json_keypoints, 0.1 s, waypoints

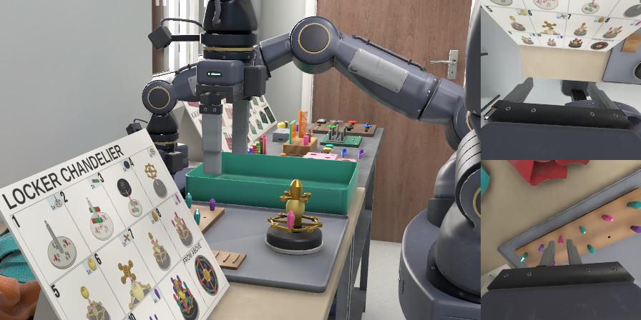R 658 -134 70, 0 0 -100, -37 -93 0, 23. L 400 280 281, 0 0 -100, 0 -100 0, 110. Base. Camera 166 1071 461, 26 -94 -22, -96 -27 2
{"right": {"points": [658.2, -134.9, 189.9, 666.1, -114.3, 70.0, 650.0, -154.3, 69.8]}, "left": {"points": [400.0, 280.4, 400.8, 399.8, 215.3, 280.9, 399.8, 345.3, 280.8]}, "base": [0.0, 0.0, 0.000]}

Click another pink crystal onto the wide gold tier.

{"right": {"points": [658.3, -134.4, 166.3, 666.5, -113.8, 46.4, 650.3, -153.9, 46.2]}, "left": {"points": [400.0, 279.7, 400.9, 399.9, 214.7, 281.0, 399.9, 344.7, 280.9]}, "base": [-0.1, -0.1, 0.000]}
